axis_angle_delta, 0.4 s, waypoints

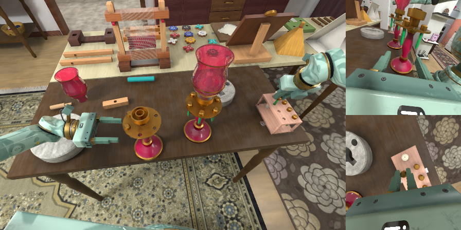R 629 -353 122, 34 2 -94, 4 -100 -1, 16. L 410 235 110, 16 -98 -11, -99 -17 0, 66. Base. Camera 137 9 598, 59 7 -80, 12 -99 0

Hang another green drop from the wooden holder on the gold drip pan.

right position: -3.0 3.5 8.0; rotation: -0.07 0.44 0.90 3.2; gripper: 0.0
left position: 0.0 0.0 0.0
base: 0.0 0.0 0.0
